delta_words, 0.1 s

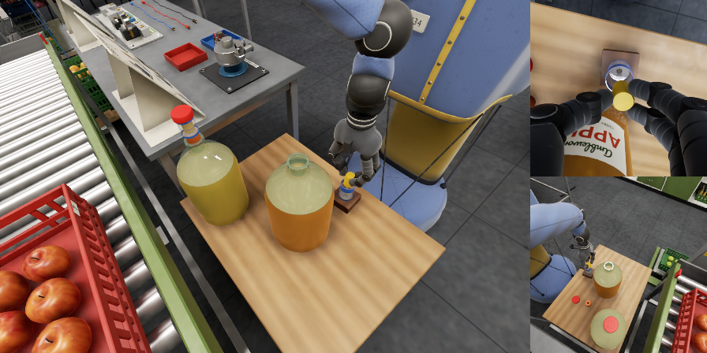R 164 558 433, 0 100 -1, 73 0 -68, 15, tips 0 -17 176, 15 20 178, -15 21 178. Camera 708, -10 78 62, 99 12 0

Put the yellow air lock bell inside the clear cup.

R right 1 away 2 tipaway 0 close 14t500509496i500494498m500492498
